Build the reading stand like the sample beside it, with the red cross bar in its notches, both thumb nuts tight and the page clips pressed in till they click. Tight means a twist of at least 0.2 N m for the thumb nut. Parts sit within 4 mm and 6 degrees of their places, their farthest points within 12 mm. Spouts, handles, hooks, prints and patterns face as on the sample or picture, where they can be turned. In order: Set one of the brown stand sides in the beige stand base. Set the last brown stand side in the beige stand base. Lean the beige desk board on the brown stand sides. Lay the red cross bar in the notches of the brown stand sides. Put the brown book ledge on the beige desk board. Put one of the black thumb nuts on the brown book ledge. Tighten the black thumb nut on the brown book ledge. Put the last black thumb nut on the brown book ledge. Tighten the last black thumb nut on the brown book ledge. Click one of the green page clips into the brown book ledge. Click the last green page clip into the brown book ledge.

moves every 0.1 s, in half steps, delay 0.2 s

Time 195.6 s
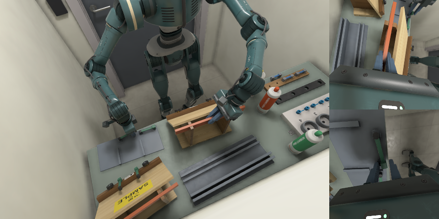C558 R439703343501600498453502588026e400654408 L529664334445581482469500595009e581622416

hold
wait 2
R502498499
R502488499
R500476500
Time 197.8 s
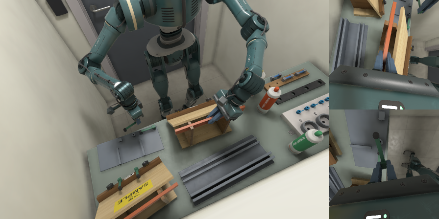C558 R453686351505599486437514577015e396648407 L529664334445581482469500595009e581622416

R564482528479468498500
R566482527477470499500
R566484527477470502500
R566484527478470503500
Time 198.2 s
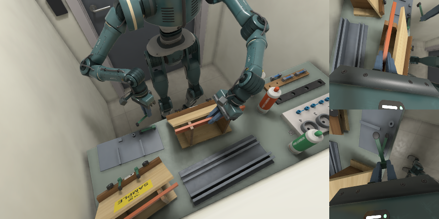C558 R467682357510595472422525558015e398651407 L529664334445581482469500595009e581622416

R567486526476470504500
R567488526476470504500
R567492529475472506500
R566494527476472507500
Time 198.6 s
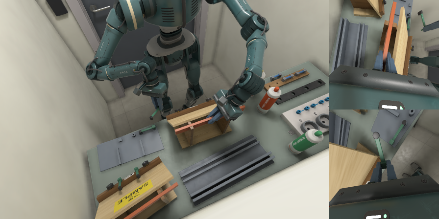C558 R481679363515590458411531535015e404655404 L529664334445581482469500595009e581622416

R567494526476474507500
R567496526474474508500
R568502528474474511500e553520485
R567504526474474511500e555520488
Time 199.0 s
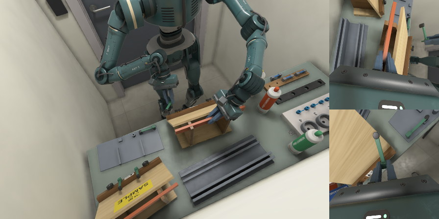C558 R495678369519582446405529511015e415661402 L529664334445581482469500595009e581622416

R566508527474476511500e556526500
R566512527475476513500
R564516526473478514500
R562518525473478514500
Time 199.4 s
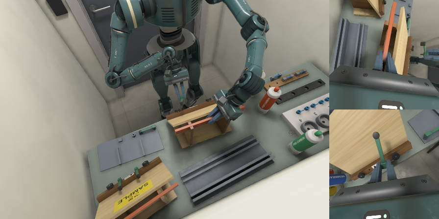C558 R509679375523572435403520489015e426665400 L529664334445581482469500595009e581622416

R560526526473480514500
R558530523474482516500
R549532517481486511500
R537532508489492505500e527504500
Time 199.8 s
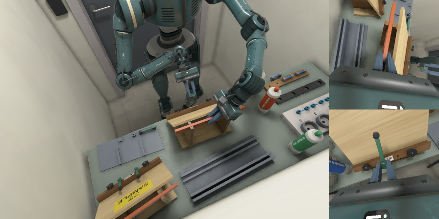C558 R521685380525561425404506473015e437669401 L529664334445581482469500595009e581622416

R522528497
R511518485
R504510488
hold
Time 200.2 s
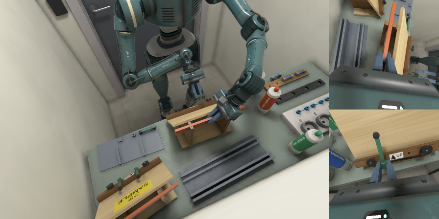C558 R527690380526558423405502469015e441669401 L529664334445581482469500595009e581622416

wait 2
R501504494498500501500
R502508489
R502510486498498501500
R502510486
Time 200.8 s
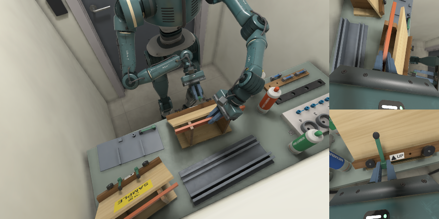C558 R527691379526558423405502469014e441669401 L529664334445581482469500595009e581622416

R502510486
R504508488
hold
hold
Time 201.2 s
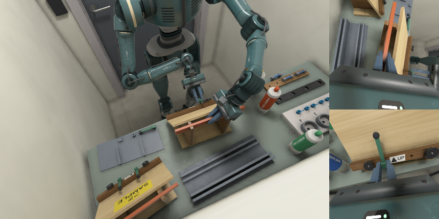C558 R528693376527557423405501468014e440669400 L529664334445581482469500595009e581622416

R500500500
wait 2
R502504496 L498504501
R503508490 L497508502
R505510487 L497512502
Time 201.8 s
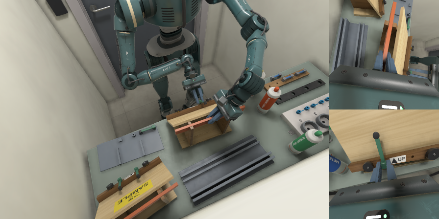C558 R528694375527557423405501468014e441669400 L529664334445581482469500595009e581622416

R505514482 L494514502
R506516477
R507520475
R507520475
